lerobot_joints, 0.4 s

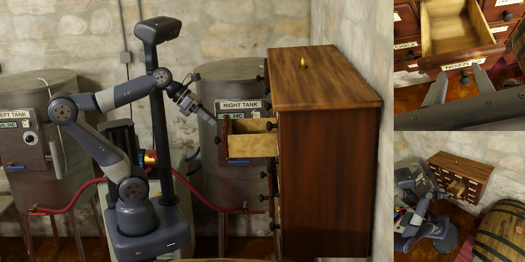R joints -82 -25 101 -25 61 -163, 184 283 1354, 46 60 -65, 87 -44 21, 44. Torso joints 574. Camera 1498 -195 1860, -89 28 -36, 33 94 -9
{"j1.pos": -81.7, "j2.pos": -25.4, "j3.pos": 101.0, "j4.pos": -24.9, "j5.pos": 61.3, "j6.pos": -163.2, "grip.pos": 40, "t1.pos": 574.2}

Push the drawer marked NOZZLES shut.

{"j1.pos": -80.1, "j2.pos": -23.4, "j3.pos": 108.8, "j4.pos": -29.2, "j5.pos": 51.7, "j6.pos": -160.1, "grip.pos": 40, "t1.pos": 574.2}
